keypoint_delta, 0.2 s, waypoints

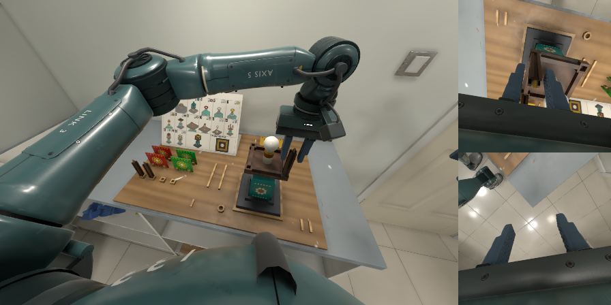R 425 203 184, -1 100 0, 64 0 77, 63. L 159 268 277, 0 100 0, -97 0 24, 29. Base. Head 12 43. Camera 567, 0 68 73, 100 0 0

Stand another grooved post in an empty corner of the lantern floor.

R500500500500500500500500500 L488449504500501499500501499 B500500500
